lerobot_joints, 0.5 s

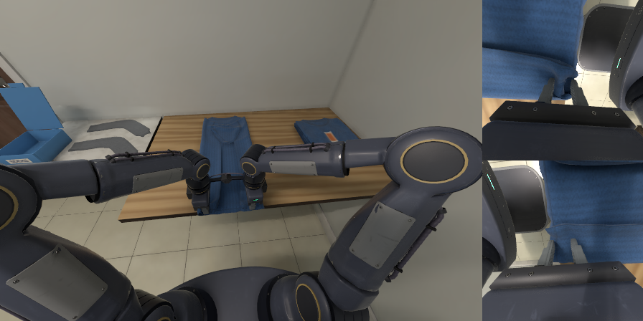R joints 0 24 35 113 -34 63 -36, 363 -81 17, 0 0 -100, 100 1 0, 32. L joints -21 20 9 114 -24 59 -46, 363 87 17, 0 0 -100, -100 -1 0, 32. Torso joints 339. Base. Head -6 45. Camera 53 -9 555, 70 -7 -71, -11 -99 0
{"right_j1.pos": -0.3, "right_j2.pos": 23.8, "right_j3.pos": 34.7, "right_j4.pos": 113.4, "right_j5.pos": -33.8, "right_j6.pos": 63.2, "right_j7.pos": -36.4, "right_grip.pos": 29, "left_j1.pos": -20.7, "left_j2.pos": 20.0, "left_j3.pos": 8.6, "left_j4.pos": 113.9, "left_j5.pos": -24.3, "left_j6.pos": 58.7, "left_j7.pos": -45.6, "left_grip.pos": 29, "t1.pos": 338.8, "forward.pos": 0.0, "left.pos": 0.0, "turn_left.pos": 0.0, "pan.pos": -6.1, "tilt.pos": 45.1}

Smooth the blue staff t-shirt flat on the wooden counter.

{"right_j1.pos": -0.3, "right_j2.pos": 23.0, "right_j3.pos": 34.9, "right_j4.pos": 114.8, "right_j5.pos": -33.3, "right_j6.pos": 62.7, "right_j7.pos": -36.1, "right_grip.pos": 44, "left_j1.pos": -21.0, "left_j2.pos": 19.3, "left_j3.pos": 8.8, "left_j4.pos": 115.2, "left_j5.pos": -24.3, "left_j6.pos": 58.4, "left_j7.pos": -44.9, "left_grip.pos": 44, "t1.pos": 338.7, "forward.pos": -0.1, "left.pos": 0.0, "turn_left.pos": 0.0, "pan.pos": -6.0, "tilt.pos": 45.1}
